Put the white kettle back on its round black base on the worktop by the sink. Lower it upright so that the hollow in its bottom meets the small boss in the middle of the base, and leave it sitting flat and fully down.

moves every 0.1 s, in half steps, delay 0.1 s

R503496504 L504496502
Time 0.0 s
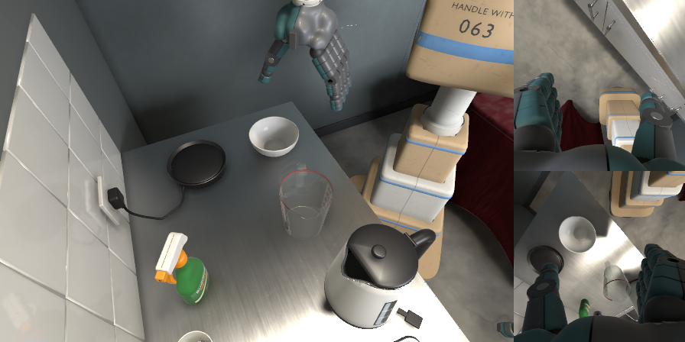C551 R519609403500600500591500460156t500404681i543593684m514593684r486593684l457593684e533498473 L634672275500600501408500540156t500597680i543407683m514407683r486407683l457407683e674618346

R504498500498504495500
R505500491493510487500
R504504484488516480500
R503506479486518476500
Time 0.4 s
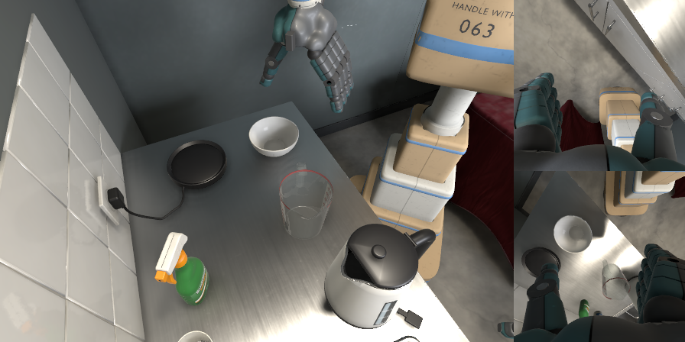C551 R520609401507600497589493455156t500404681i543593684m514593684r486593684l457593684e531499473 L634672275501600501408500540156t500597680i543407683m514407683r486407683l457407683e674618346

R504506477485520473500
R505504478485520473500 L503498504
R507504479485520473500
R506504481484520475500
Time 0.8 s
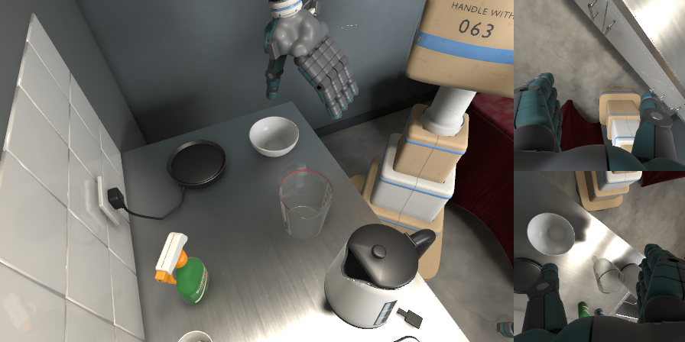C551 R520612395525596484578470445156t500404681i543593684m514593684r486593684l457593684e524506475 L634672275501600501408500540156t500597680i543407683m514407683r486407683l457407683e674618346

R505502482484520475500
R504502484484520475500
R505502487484520475500
R505502487484520475500
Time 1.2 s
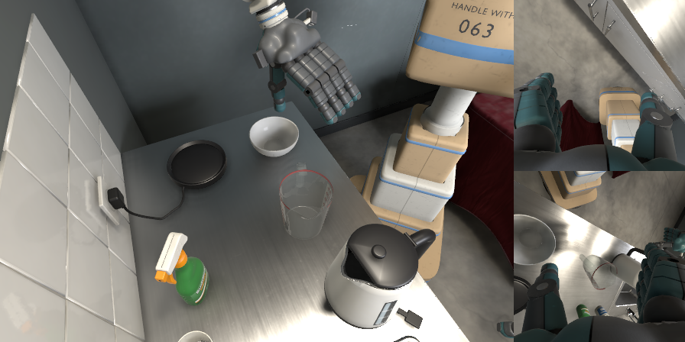C551 R521613389539587469562450439156t500404681i543593684m514593684r486593684l457593684e518514479 L634672275501600501408500540156t500597680i543407683m514407683r486407683l457407683e674618346

R506502489486520476500 L504496502
R507500492486520476500
R508498493484520475500
R507496495484522475500
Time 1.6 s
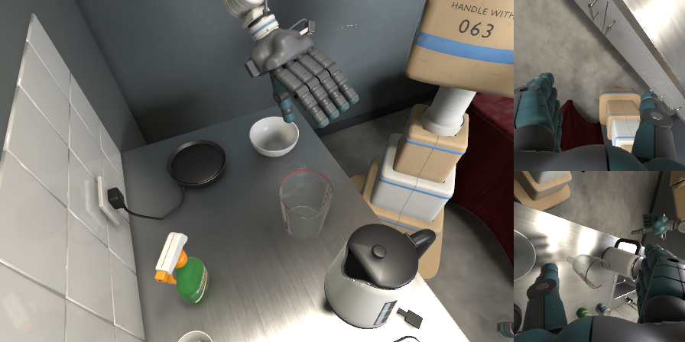C551 R522614384550572451538432438156t500404681i543593684m514593684r486593684l457593684e512524485 L634672275501600501408500540156t500597680i543407683m514407683r486407683l457407683e674618346

R506496497486522476500
R508496498486522476500
R510496499484522475500e484562541
R510496499484522475500e484574550
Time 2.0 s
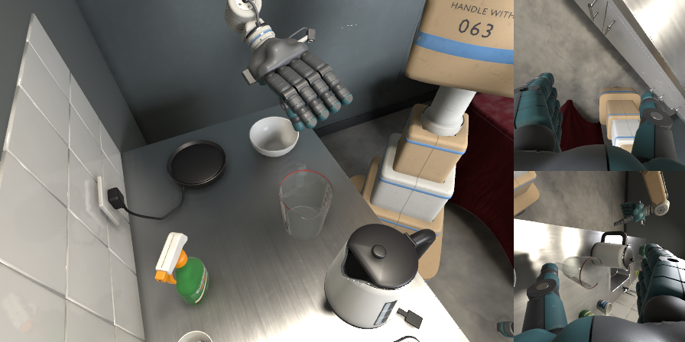C551 R522615381552559438517422440156t500404681i543593684m514593684r486593684l457593684e509532490 L634672275501600501408500540156t500597680i543407683m514407683r486407683l457407683e674618346

R509494500486522476500e492542527
R510492499485524478500e499512511
R510492499486524479500e499520515
R510492499487524477500e498550533
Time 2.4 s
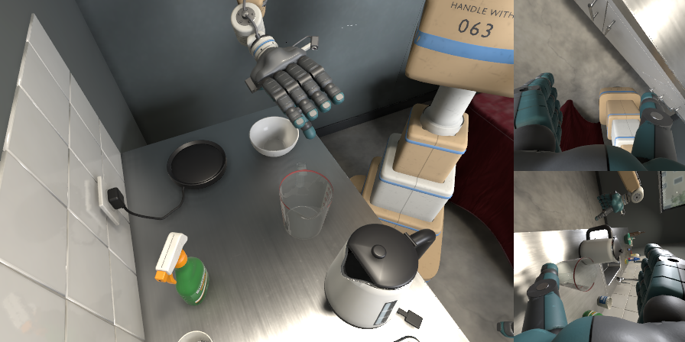C551 R523615377548539422490414450156t500404681i543593684m514593684r486593684l457593684e507543498 L634672275501600501408500540156t500597680i543407683m514407683r486407683l457407683e674617346

R511490497487524477500e498574545
R510490494489526478500e500582546
R511490492491526479500
R510490490492528477500
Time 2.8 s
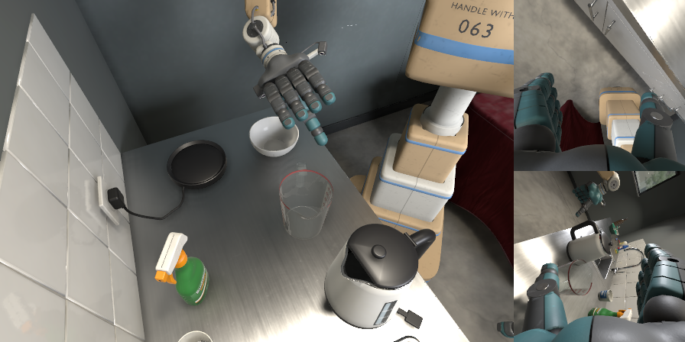C551 R524615374538525411466414461156t500404681i543593684m514593684r486593684l457593684e507560507 L634672275501600501408500540156t500597680i543407683m514407683r486407683l457407683e674618346

R511490488494528478500
R510490485495528479500
R510486482496526477500
R510484482496528477500
